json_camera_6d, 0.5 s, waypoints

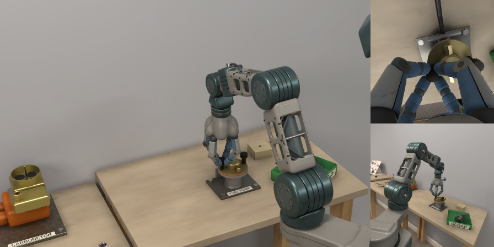R 114 110 1929, 4 88 48, 82 24 -51, 16, tips 0 -18 157, 18 0 157, 0 18 157, -18 0 157. Base. Camera 1142, -4 -88 -48
{"arm": {"position": [0.114, 0.110, 1.929], "rotation": [0.568, -0.414, 0.711, 0.822, 0.244, -0.514], "gripper": 0.016, "thumb": [0.000, -0.018, 0.157], "index": [0.018, 0.000, 0.157], "middle": [0.000, 0.018, 0.157], "ring": [-0.018, 0.000, 0.157]}, "base": [0.000, 0.000, 0.000]}

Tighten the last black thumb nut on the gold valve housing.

{"arm": {"position": [0.114, 0.110, 1.928], "rotation": [0.005, -0.478, 0.878, 0.999, -0.027, -0.021], "gripper": 0.033, "thumb": [0.000, -0.027, 0.157], "index": [0.027, 0.000, 0.158], "middle": [0.000, 0.027, 0.158], "ring": [-0.027, 0.000, 0.157]}, "base": [0.000, 0.000, 0.000]}
